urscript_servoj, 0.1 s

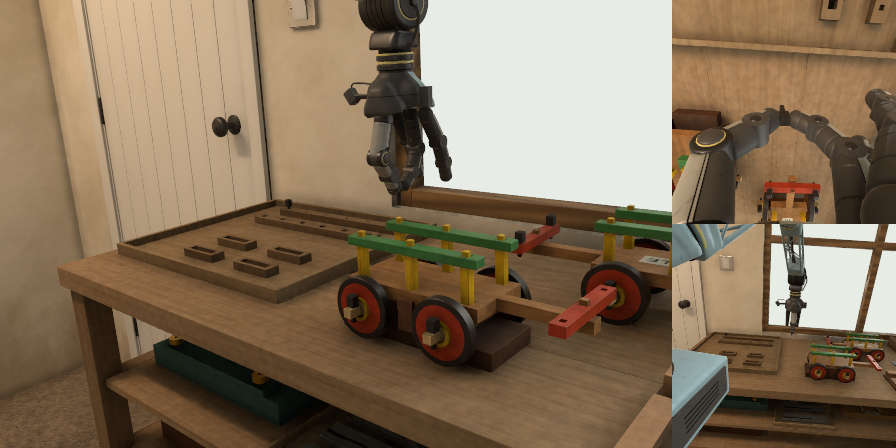R joints 20 53 14 79 -14 50 -11, 844 -156 976, 0 0 -100, 99 16 0, 6, tips 0 -15 175, 30 95 176, 0 14 177, -30 94 177. Torso joints 603. Camera 123 -890 1181, 60 76 -26, 77 -63 -6
servoj([0.3429, 0.9165, 0.2404, 1.3711, -0.2423, 0.8802, -0.1968])
rq_move(246)
set_thumb([0.000, -0.015, 0.175])
set_index([0.030, 0.095, 0.176])
set_middle([0.000, 0.014, 0.177])
set_ring([-0.030, 0.094, 0.177])
set_torso([0.603])

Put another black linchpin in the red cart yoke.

servoj([0.3674, 0.9055, 0.1605, 1.3667, -0.1847, 0.8808, -0.0275])
rq_move(255)
set_thumb([0.000, 0.002, 0.167])
set_middle([0.000, -0.012, 0.164])
set_ring([-0.030, 0.095, 0.176])
